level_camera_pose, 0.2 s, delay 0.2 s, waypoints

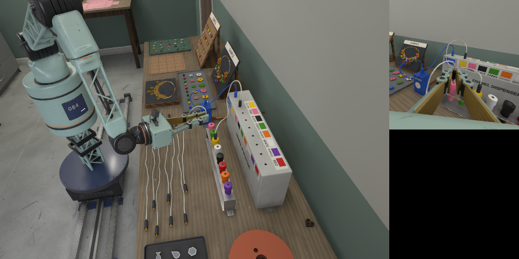R -12 678 838, 87 13 48, 48 -1 -88, 11. Camera 844, -4 66 75, 100 7 0
R497670460587513548548499412011

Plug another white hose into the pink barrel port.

R502672461588512546546500411000
